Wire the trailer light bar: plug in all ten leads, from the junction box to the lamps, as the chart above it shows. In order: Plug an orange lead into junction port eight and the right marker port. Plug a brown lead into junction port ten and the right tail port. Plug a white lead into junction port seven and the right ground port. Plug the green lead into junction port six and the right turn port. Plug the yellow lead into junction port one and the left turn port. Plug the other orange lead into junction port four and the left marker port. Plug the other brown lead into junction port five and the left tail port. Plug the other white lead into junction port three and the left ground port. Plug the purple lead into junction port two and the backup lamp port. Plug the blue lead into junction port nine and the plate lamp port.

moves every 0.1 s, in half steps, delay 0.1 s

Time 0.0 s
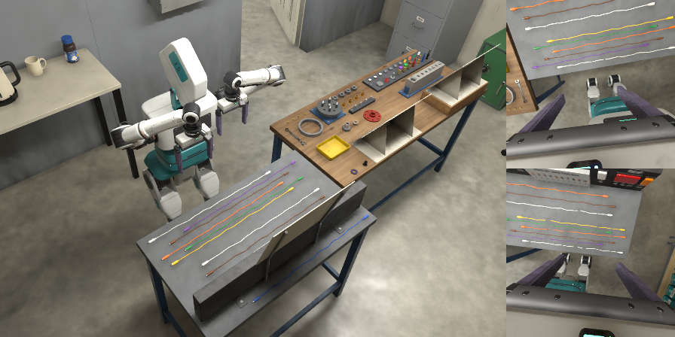C548 R461833546500600500420500440128e394801549 L496847615500600500420500439128e545807665

hold
R500494500 L500494500
R500480500e500482500 L500480500e500482500
R500464500e500464500 L500464500e500464500
R500456500e501456501 L500456500e500456500
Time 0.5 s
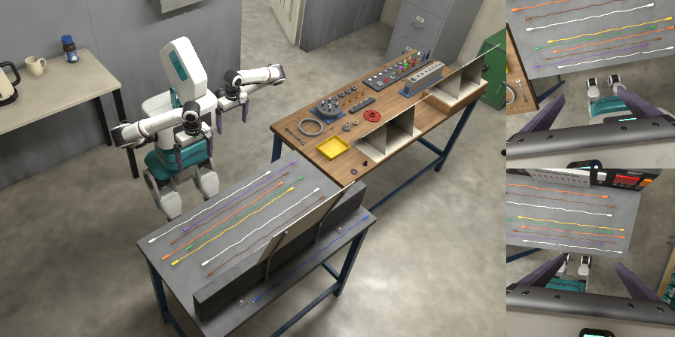C548 R461829545500600500420500440128e394797549 L496842615500600500420500439128e545803665

R500454500e501458501 L500454500e499458499
R500460500e500460500 L500460500e500460500
R500474500e496466496 L500474500e503466503
R500490500 L500490500
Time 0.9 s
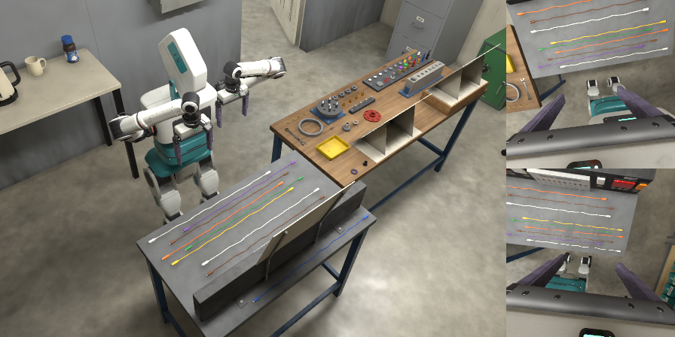C548 R461820546500600500420500440128e394788549 L496833615500600500420500439128e545795665

hold
hold
hold
hold
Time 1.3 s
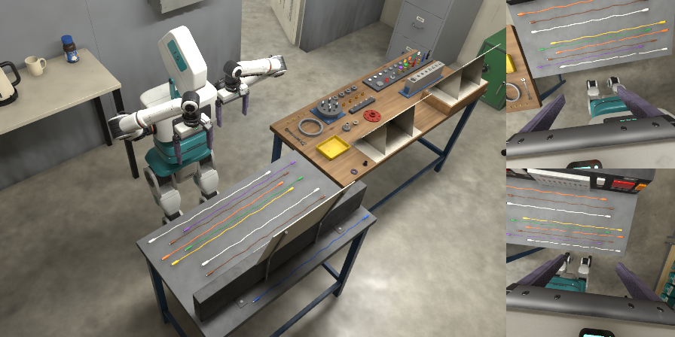C548 R461820545500600500420500440128e394788549 L496833615500600500420500439128e545794665

B500500502
B500500509
B500500521
R501500501 L501500501 B500500535
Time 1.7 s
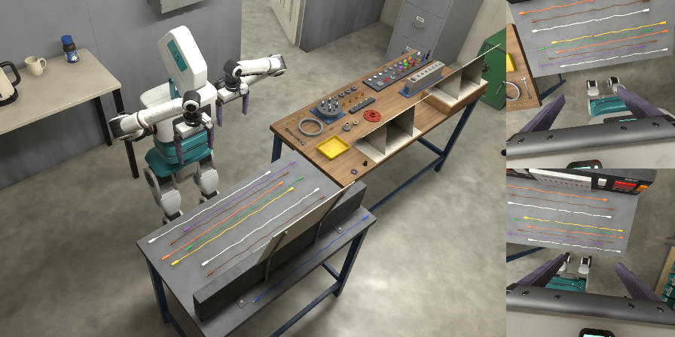C548 R464820546500600500422500437128e397788548 L497833617500600500422500437128e545794669

R503500503 B500500547
B500500556
L501500501 B500500564
B500500570
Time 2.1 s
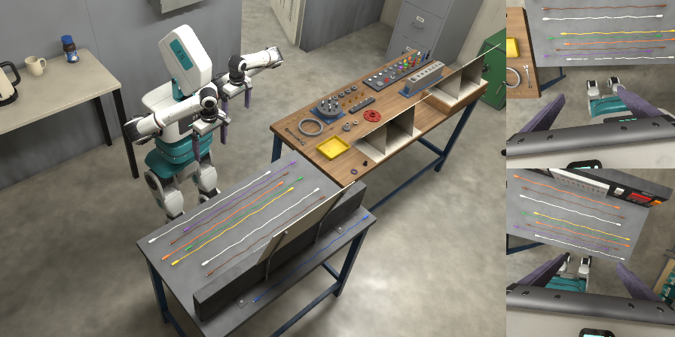C548 R481820554500600500434500425128e415788544 L502833629500600500434500425128e540794688

R501500502 B500500573
B500500573
B500500571
B500500566
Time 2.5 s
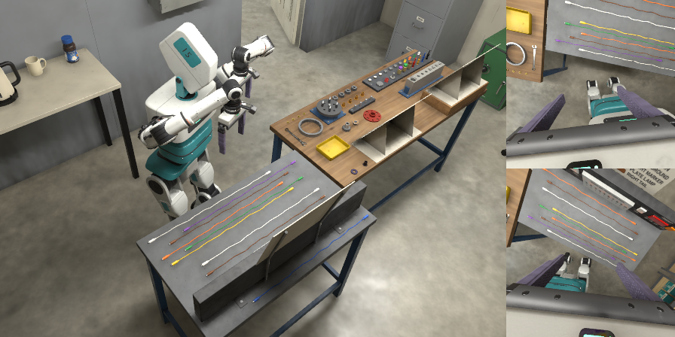C548 R502820569500600500452500412128e440787544 L505833647500600500453500412128e529794712

B500500559
B500500550
R499500498 B500500539
B500500526
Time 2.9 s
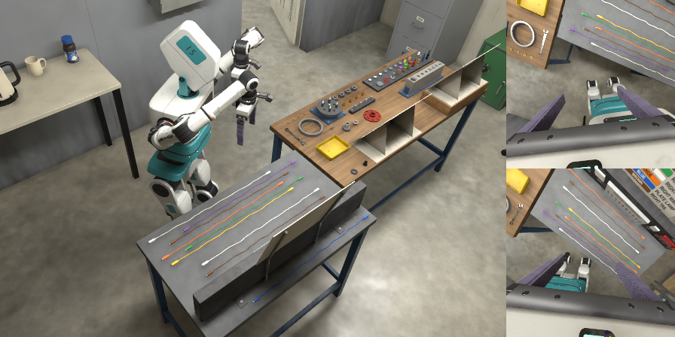C548 R514820581500600500467500406128e457787547 L505833659500600500467500406128e518794727

B500500513
R499500496 L500500498 B505500504
B518500500
B532500499
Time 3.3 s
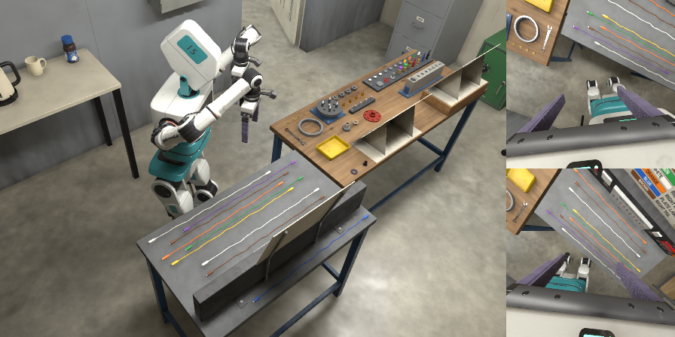C548 R517820582501600500469500405128e462788546 L507833660501600500469500405128e519794728

B536500499
R506502499 B529500500
B513500500
L490496502 B501500493
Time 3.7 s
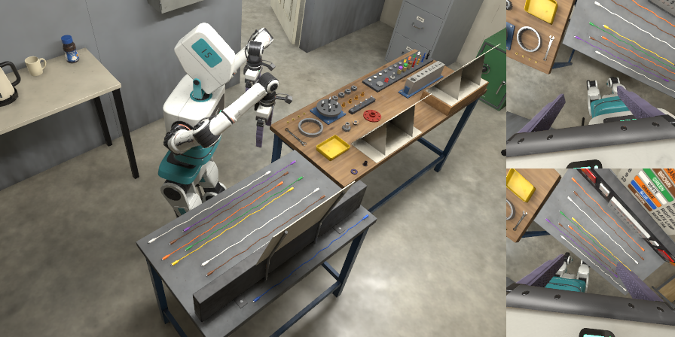C548 R531821577500600500469500405128e473788542 L520834655499600500469500405128e531794724

B497500481
R498500499 B499500467
B500500455
B500500444
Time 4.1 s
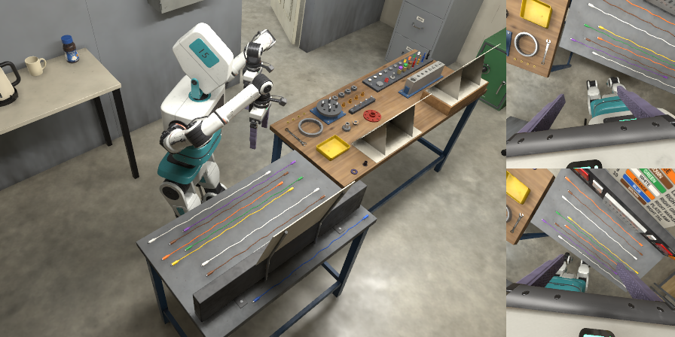C548 R523820570500600500460500408128e463788540 L519833648500600500460500408128e537794716

L497500499 B500500436
R496498500 B501500430
R499500498 B501500428
B500500428
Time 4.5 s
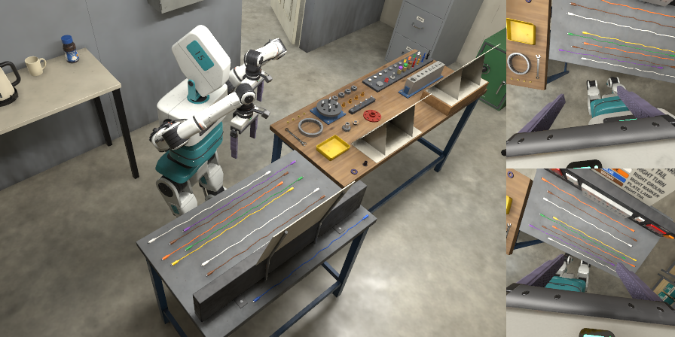C548 R504820555500600500442500419128e440788538 L518833632500600500442500419128e550794694

B500500430
L498498501 B500500435
B500500443
B500500453
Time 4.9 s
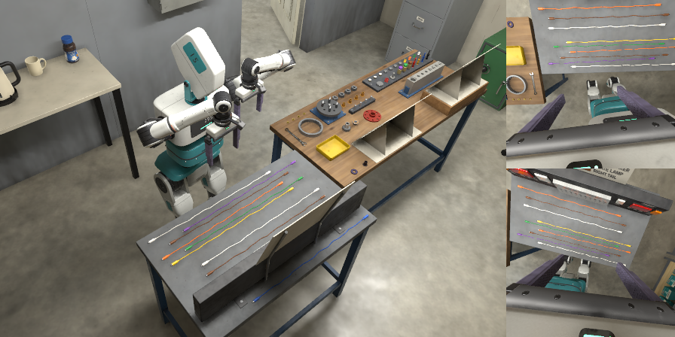C548 R485820544500600500427500432128e418788541 L513833617500600500427500432128e557794671

B500500465
R501500501 B500500478
L501500501
R504500501 L503500503
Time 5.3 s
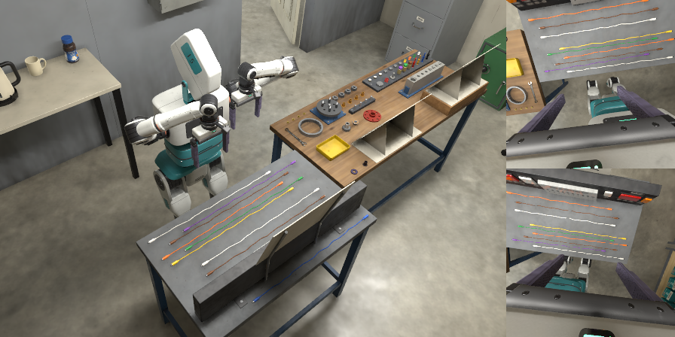C548 R477820542500600500422500438128e410788543 L511833612500600500422500437128e559794663

hold
R500500500
hold
hold
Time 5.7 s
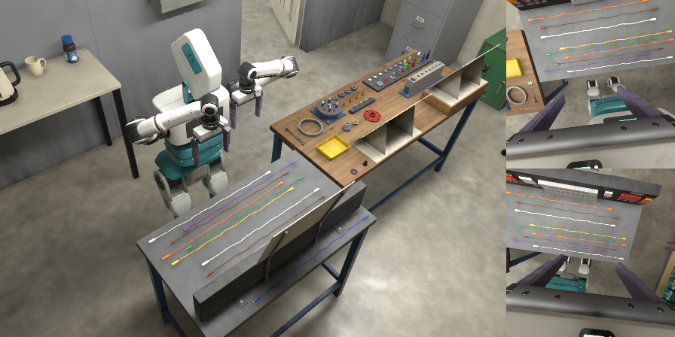C548 R478820542500600500422500438128e411788543 L511833613500600500422500437128e559794664

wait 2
E496498
E486493
E479490
E482491
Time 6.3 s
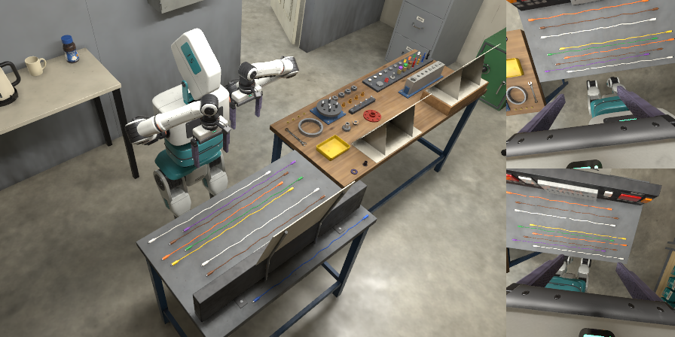C548 R478820542500600500422500438128e411788543 L511833613500600500422500437128e559794663

hold
hold
hold
hold
hold
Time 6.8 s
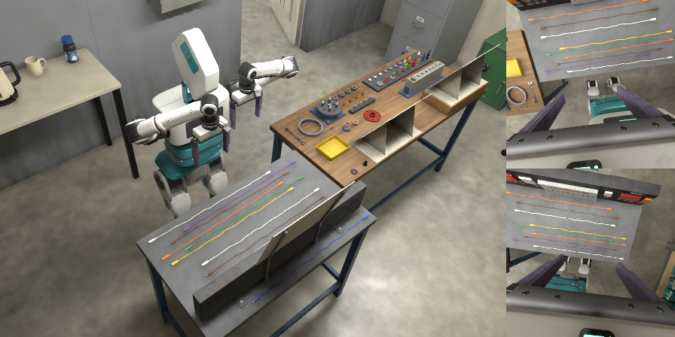C548 R478820542500600500422500438128e411788543 L511833613500600500422500437128e559794663

hold
R503518490e494500498 L519516495e504502518
R506540479e488500498 L540536491e513512528
R511556470498502499500e486500499 L558550488498498499500e524530524
R513566464497504500495e489508491 L571558485500496497495e531542519
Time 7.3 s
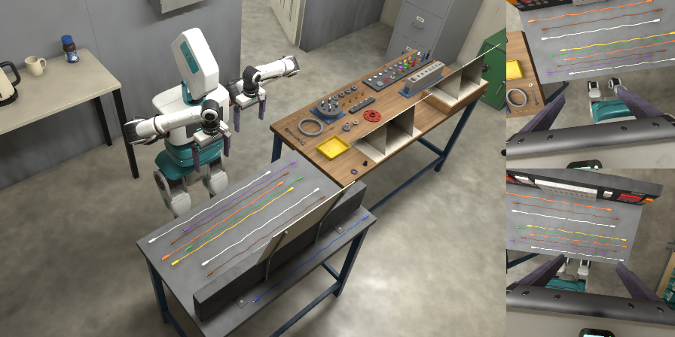C548 R479828538500600500421500438128e409788543 L519840611500600500423500437128e562798668

R513572462496504499500e494518482 L578562485498494496500e529544521
R512576459494506498490e493524479 L581564485498494493490e527544524
R511576460493508499500e496524479 L582566483498492493500e522542520
R511574460491510498494e499524482 L582566483496490492493
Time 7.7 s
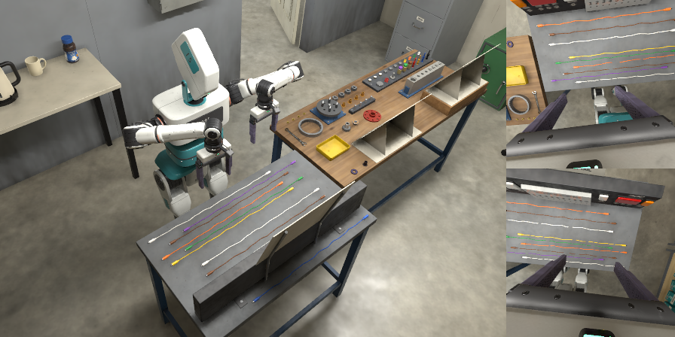C548 R482844529500600496419498442118e408792539 L537854607504600499426502433118e568807672

R511574460490512497500e498522483 L582564486496486489500
R511574460490512497492e500520484 L582564486497484488492
R510574459488514498500 L585564486496484486500
R510574459486516499490 L585564486494482485490
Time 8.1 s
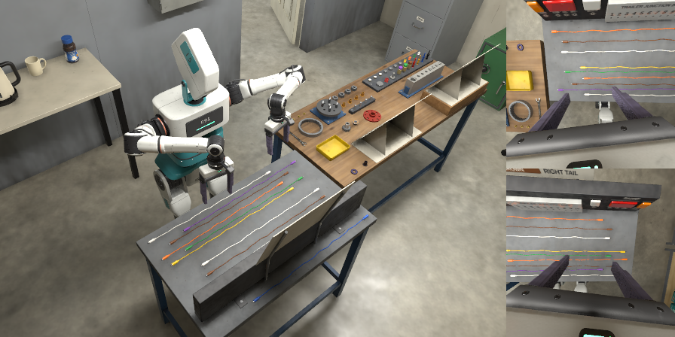C548 R484861520501599488413495451104e409797535 L556869605512599498434506425103e571815676

R510574459484518498500 L585564486494478485500
R510572459482520496489 L587562487494476482489
R507574459481522495500 L587562487493476479500
R507572459481522495488e521512496 L587562487493474479488
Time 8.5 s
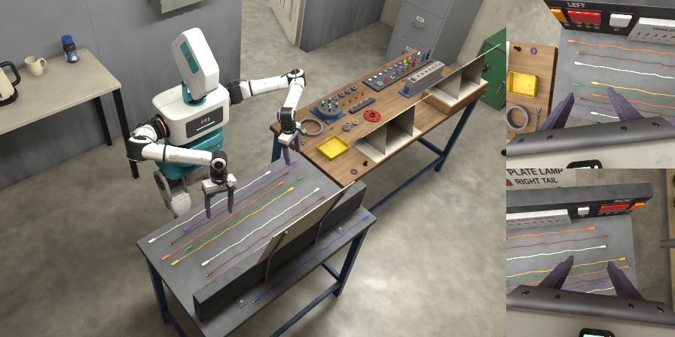C548 R486878511500597475407491466083e412802532 L575883602525597497449511415082e573822677

R507570459480524497500 L586560489492472478500
R505570461480526497489e535524492 L584558490492470478488
R507568462478524495500e536536487 L584558490492470478500
R508568461477524497490e535548485 L582558486492472478490
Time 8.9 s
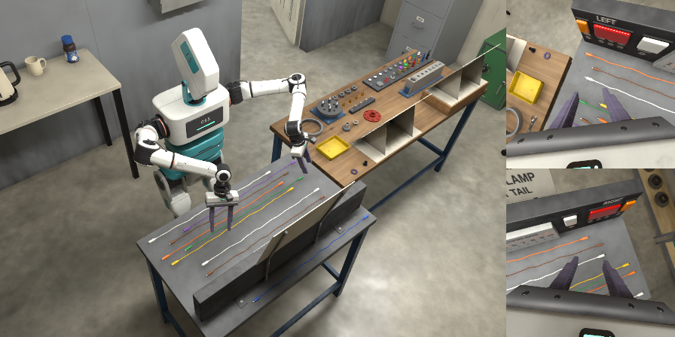C548 R488894502496592460402490486060e419807531 L594897600540592500471513405058e574827675

R507568459477526497500e540554485 L580558487490472477500
R510566459478526495491e540560488 L578558485490470477491
R510564459478524495500e545558495 L576556484492470478500
R511564457478524495493e548558500 L573556482492472478492
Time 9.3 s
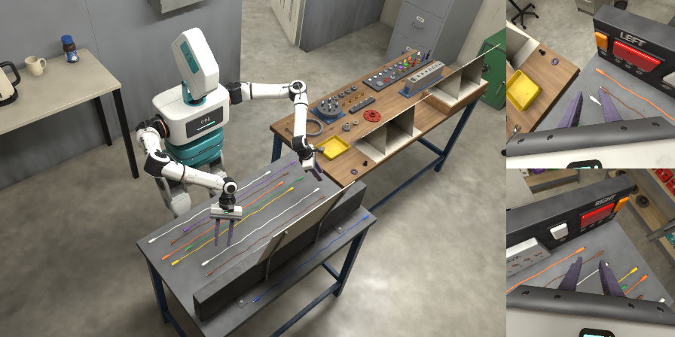C548 R489909493489584447401491507041e429820529 L611910598554584506495510401039e575834666

R514562457478524495500e550562504 L570554479492472478500
R515560458480524497497e554570509 L564552477492472478497
R516552464481522498500e552566515 L554546474492474481500
R515542468484518498500 L543538475492478484500
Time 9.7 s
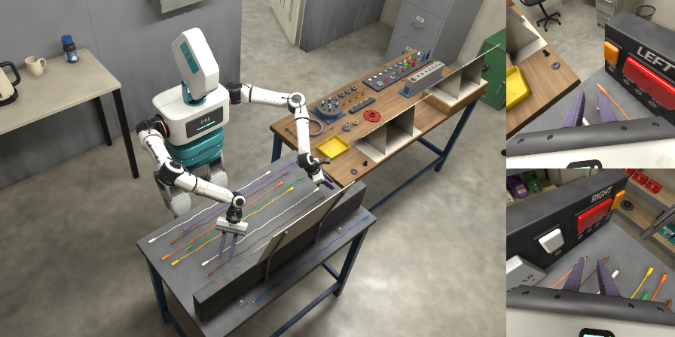C548 R493922484480576438404496526031e441835531 L625922594564576515517505402028e572842652

R514530473487514497500e533550516 L530528478494484485500
R512522479488510498500 L519522482494488488500
R507512488493506499500 L510512487497492495500
Re502514501
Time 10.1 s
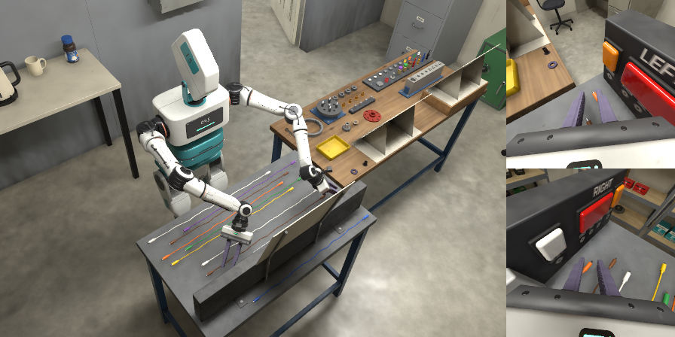C548 R495927479475571434406499535031e447843535 L631927590568571519527501404028e569848644

L498498499498500499500
hold
hold
R502506497501506498497 L505506494500502500500
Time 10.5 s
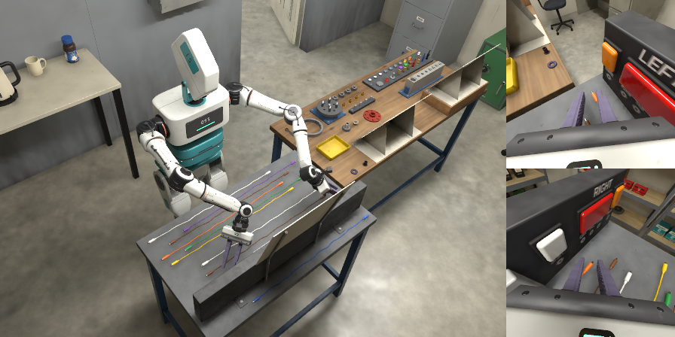C548 R495927479475570434406500535031e446844534 L630927590568571519527500404028e569848644

R503514492501512498500 L510514487500504500500
R505528494500514500500 L511528486500504500500
R504536495500512500500 L510536487500504500500
R502534497498508499500 L508534493
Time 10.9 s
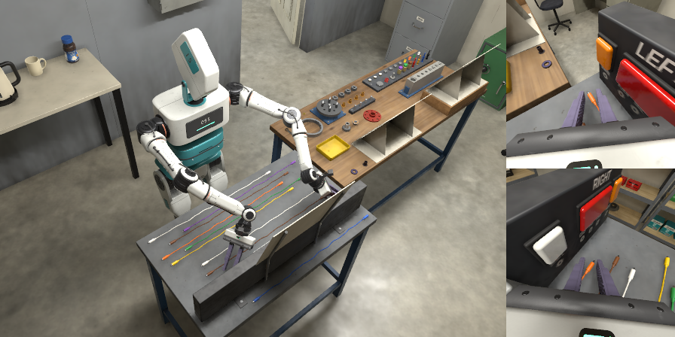C548 R496932478469571437410500544028e452851539 L633932587569571517524500403028e567852641

R501526498 L502526497
R501514498 L500514500
hold
hold
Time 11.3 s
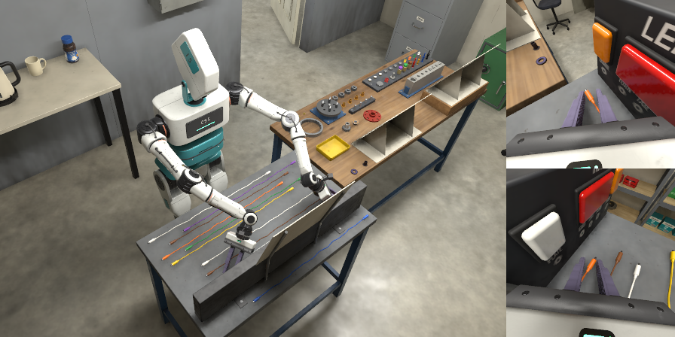C548 R496936478468571437411500545028e453855541 L633936587569571517524500403028e566854639

L500500500500500500472
hold
hold
hold
hold
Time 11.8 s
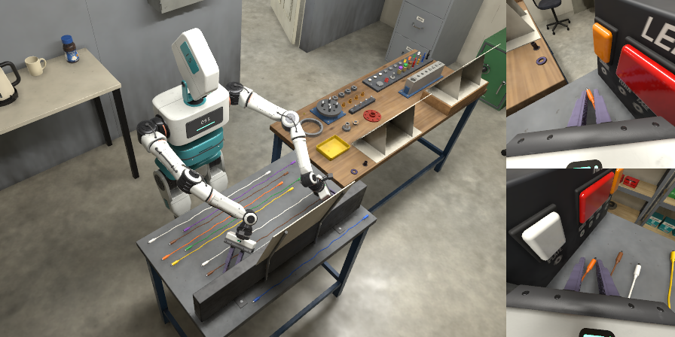C548 R496936478468571437411500545028e453855541 L633936587569571517524500403010e566854639

hold
R502502501
R505502504
R508502506
